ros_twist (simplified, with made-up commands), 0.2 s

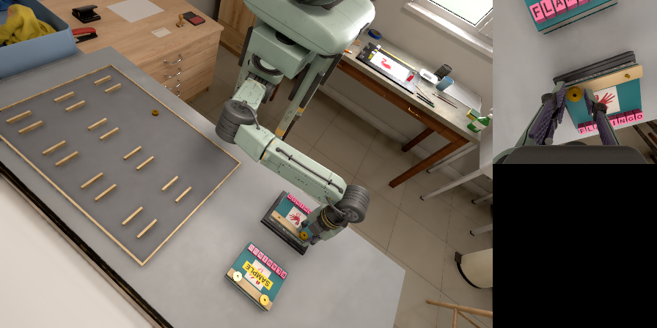R 572 451 857, 0 -1 -100, -36 -93 0, 33. Base. Camera 990 278 1554, -58 -14 -80, -56 79 26

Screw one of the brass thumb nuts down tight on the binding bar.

twist: {linear: {x: -0.001, y: 0.004, z: 0.001}, angular: {x: -0.01, y: 0.01, z: 2.26}}
gripper: {position: 0.033}
cmd_vel: {linear: {x: 0.000, y: 0.000}, angular: {z: 0.00}}
